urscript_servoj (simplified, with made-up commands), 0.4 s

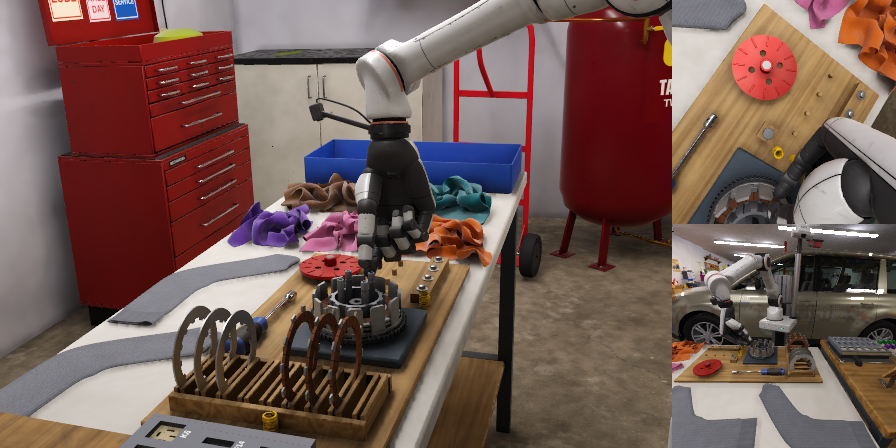R joints 3 35 80 -15 88 42, 655 76 101, -26 71 -65, 13 -64 -76, 0, tips 22 53 176, 23 80 177, 9 62 105, -14 57 93, -30 56 84. Torso joints 453. Base. Camera 11 933 506, 61 -74 -30, -78 -63 -4
servoj([0.0445, 0.6104, 1.3890, -0.2657, 1.5367, 0.7334])
rq_move(255)
set_thumb([0.022, 0.053, 0.176])
set_index([0.023, 0.080, 0.177])
set_middle([0.009, 0.062, 0.105])
set_ring([-0.014, 0.057, 0.093])
set_little([-0.030, 0.056, 0.084])
set_torso([0.453])
set_base([0.000, 0.000, 0.0000])

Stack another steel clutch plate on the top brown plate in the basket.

servoj([-0.0777, 0.5247, 1.3700, -0.3823, 1.5229, 0.6566])
set_thumb([0.022, 0.059, 0.174])
set_index([0.023, 0.074, 0.175])
set_middle([0.009, 0.062, 0.103])
set_ring([-0.014, 0.057, 0.091])
set_little([-0.030, 0.056, 0.082])
set_base([0.000, 0.000, -0.0001])
